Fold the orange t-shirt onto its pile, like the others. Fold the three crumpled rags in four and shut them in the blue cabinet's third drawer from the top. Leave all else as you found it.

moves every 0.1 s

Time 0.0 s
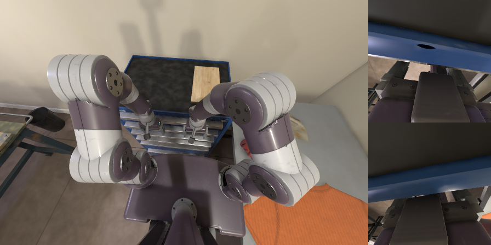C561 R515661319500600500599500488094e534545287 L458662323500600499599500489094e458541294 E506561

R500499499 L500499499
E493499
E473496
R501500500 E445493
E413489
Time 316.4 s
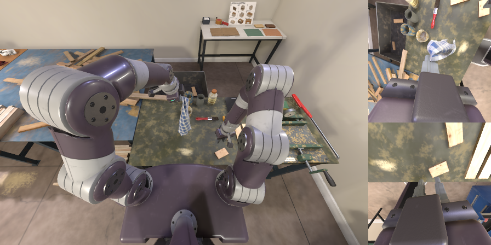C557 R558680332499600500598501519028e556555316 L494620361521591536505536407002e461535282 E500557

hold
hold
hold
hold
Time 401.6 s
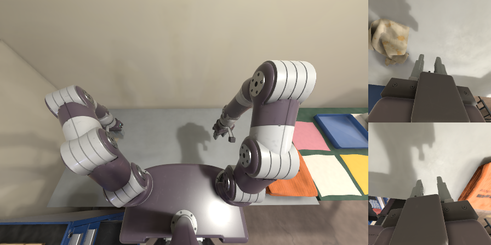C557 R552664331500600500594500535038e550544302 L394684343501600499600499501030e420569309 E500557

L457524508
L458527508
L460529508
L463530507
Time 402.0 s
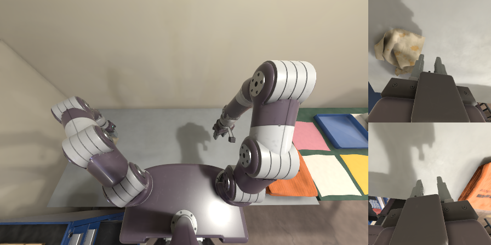C557 R552664331500600500594500535038e550544301 L377696346501600499600499501030e408583313 E500557

L466529505
L472525504
L481518502
L490509501
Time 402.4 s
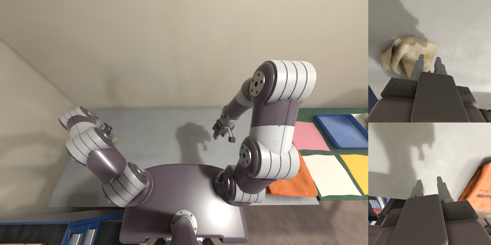C557 R552664331500600500594500535038e551544301 L368706348501600499600499501030e402597314 E500557

L497502500
hold
hold
hold
hold
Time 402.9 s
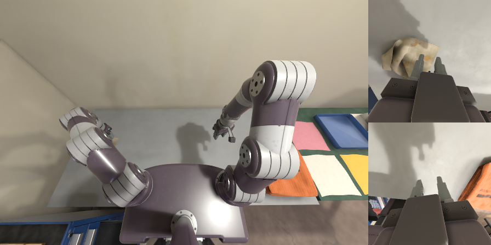C557 R552664331500600500594500535038e550544302 L366706348500600500600500501030e401598314 E500557

L501501500500501500500
L501504501500503500500
L502509501500505500500
L502512501501506500500
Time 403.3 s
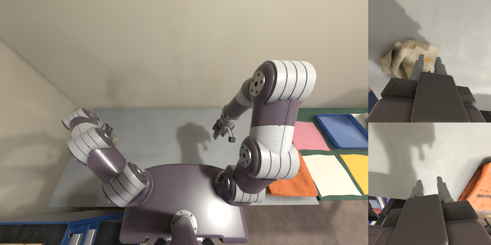C557 R552664331500600500594500535038e550544302 L367709349500600499600500497030e401601315 E500557

L501514501501507500500
L501516500500507501500
L501517500500505501500
L501517500
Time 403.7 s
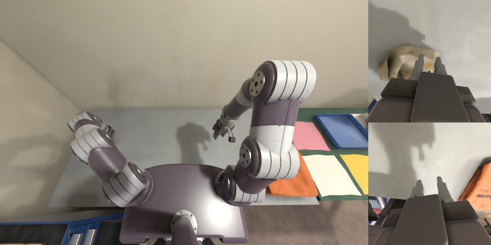C557 R552664331500600500594500535038e550544301 L367717349500600500599500487030e401607315 E500557

L500514499
L500510499
L501505499
hold
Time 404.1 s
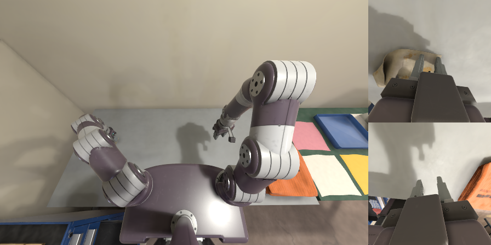C557 R552664331500600500594500535038e550544302 L367721349500600500599500488030e400612316 E500557

hold
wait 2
L501500499
L501501499500501500493
L500501499
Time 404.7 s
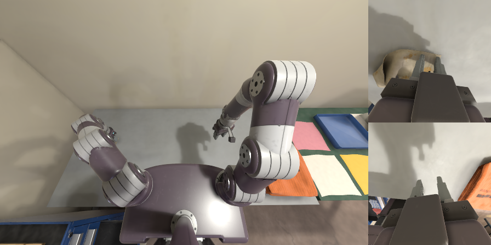C557 R552664331500600500594500535038e550544302 L367721349500600500599500487023e400612316 E500557

L499501500500500500490
L498501500
L498501499500500500497
L498501499
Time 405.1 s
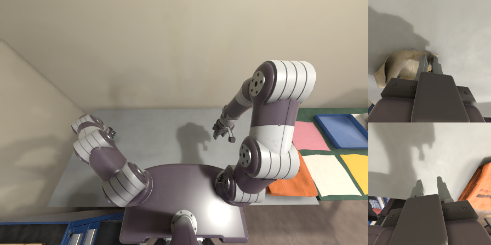C557 R552664331500600500594500535038e550544302 L366721349500600500599500487015e400613316 E500557

L499501499500500500494
L499501499
L499501499500500501497
L498501499
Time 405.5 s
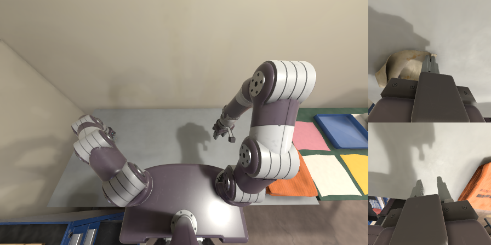C557 R552664331500600500594500535038e550544302 L365721349500600500599500487002e399613316 E500557

hold
L499501499
L498501500
hold
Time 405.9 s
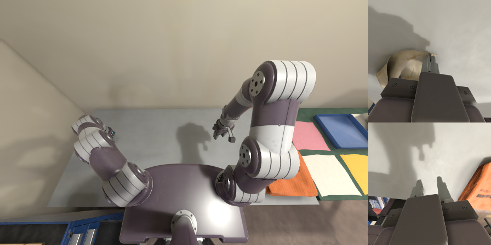C557 R552664331500600500594500535038e550544302 L364721350500600500599500487002e399614316 E500557

hold
hold
L500493498500499500500
L500484497
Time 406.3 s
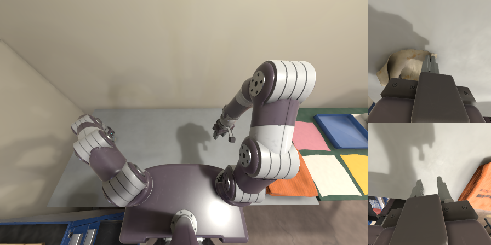C557 R552664331500600500594500535038e550544302 L364719349500600500599500488002e399613315 E500557

L500472496501498500500
L500463495
L501459495500498500500
L501458496500497500500
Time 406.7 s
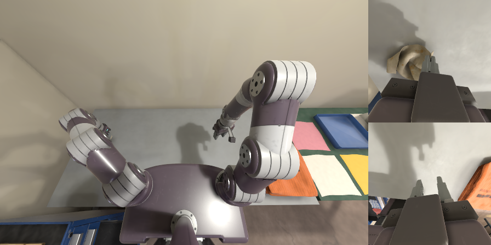C557 R552664331500600500594500535038e550544302 L364707348500600501599500490002e400600314 E500557

R501500500501498501500 L502458498501495500500
R500500500502496501500 L503458499502493499500
R500500500502494501500 L506458499503491499500
R500499501502493501500 L509457499503490499500
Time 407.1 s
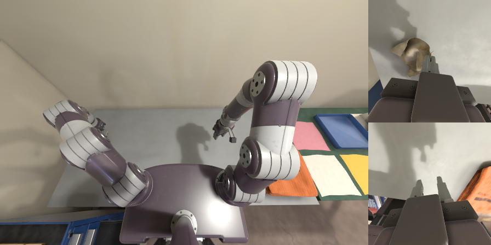C557 R551664332499600502591500541038e551544301 L365688348499600504600500502002e403585310 E500557

R500499502503492502500 L514458500504489499500
R499500503503492502500 L517457501504489500500
R498501503503492502500 L520457500504489500500
R498500503503492502500 L522457500504489499500
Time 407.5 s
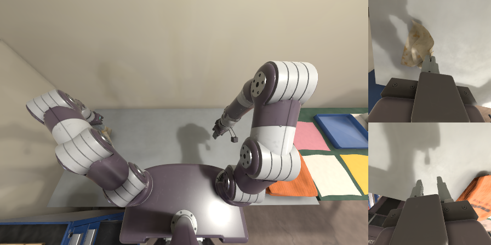C557 R550665333496600506586501551038e551544301 L372670348498599510598500517002e410569306 E500557

R498500503503492502500 L525458500505489499500
R498500504502492502500 L527460500505489499500
R497500504502492502500 L528461500504489499500
R497500504503493502500 L529463501504489499500
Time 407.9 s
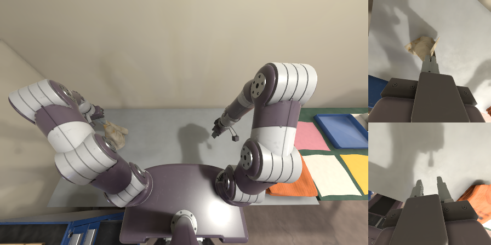C557 R549665336492599509579501561038e551545301 L383654349496599516594498533002e420556299 E500557

R497500504503493502500 L529467501504489499500
R497500504503492502500 L530469501505489499500
R497499504503492502500 L530472500505489499500
R497499503503493502500 L529475500504489498500
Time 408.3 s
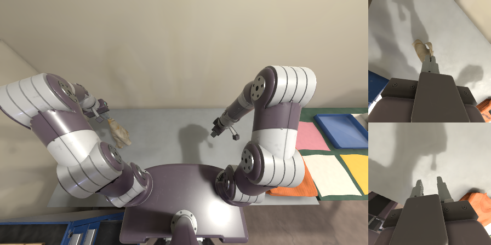C557 R547665338488599512572500570038e551546300 L395642349493597522588495548002e431546291 E500557

R496499503502493503500 L529478500503489496500
R496499503502493505500 L530480500502489494500
R496499503503493506500 L532481501501489493500
R495499503504494506500 L533481501501489493500
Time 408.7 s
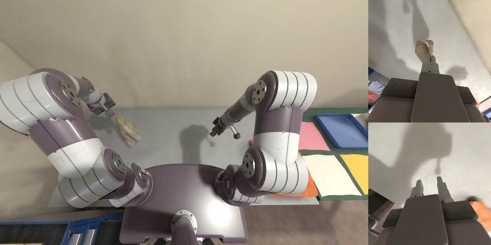C557 R545665339480597514564502577038e552548299 L407634350496597524578488561002e439542286 E500557

R495499502504494506500 L535482501502489492500
R495499502503493506500 L535482501502489492500
R495499503503493506500e502504498 L537482501502489492500e512488489
R494499503503493506500 L538483502502488492500
